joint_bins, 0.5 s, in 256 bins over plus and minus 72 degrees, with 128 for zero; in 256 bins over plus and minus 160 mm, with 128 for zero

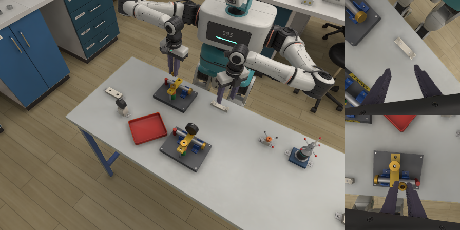R joints 112 51 -91 128 -69 95 -94, 330 -183 158, 0 -1 -100, -15 -99 0, 20. L joints 97 33 -81 120 -78 98 -42, 347 100 135, 0 0 -100, -76 65 0, 60. Torso joints 335. Base. Camera 1066 189 959, -51 -26 -82, -46 89 0

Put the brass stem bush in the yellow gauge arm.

123 121 127 134 123 122 135 0 128 128 128 128 128 128 128 119 128 128 128 128
